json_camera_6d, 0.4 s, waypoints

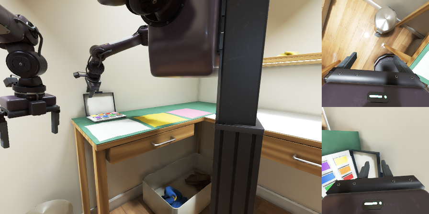R -447 -86 922, -48 61 63, -48 -79 39, 35. L -382 85 440, -16 96 25, 44 -15 89, 110. Base. Camera 1031, 0 -99 -17
{"right": {"position": [-0.447, -0.086, 0.922], "rotation": [-0.732, 0.119, -0.671, -0.482, -0.786, 0.386], "gripper": 0.035}, "left": {"position": [-0.382, 0.085, 0.440], "rotation": [-0.884, -0.249, 0.395, 0.439, -0.155, 0.885], "gripper": 0.110}, "base": [0.000, 0.000, 0.000]}

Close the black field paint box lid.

{"right": {"position": [-0.456, -0.076, 0.934], "rotation": [-0.731, 0.119, -0.672, -0.482, -0.787, 0.386], "gripper": 0.035}, "left": {"position": [-0.382, 0.085, 0.440], "rotation": [-0.884, -0.249, 0.395, 0.439, -0.153, 0.885], "gripper": 0.110}, "base": [0.000, 0.000, 0.000]}
